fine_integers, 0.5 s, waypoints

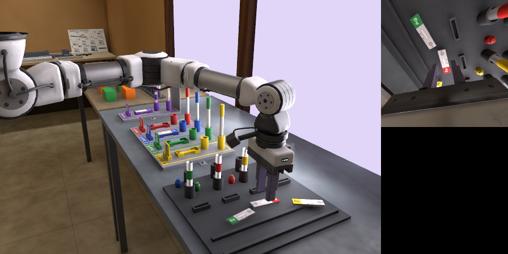R 666 -350 843, -1 0 -100, 35 94 -1, 31. Base. Camera 147 -703 1239, 60 72 -36, 77 -64 -1
66553,-35037,84291,-5641,-30842,89,3111,0,0,0

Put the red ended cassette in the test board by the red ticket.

66707,-35165,82091,-5648,-30843,92,3111,-38,-8,-1
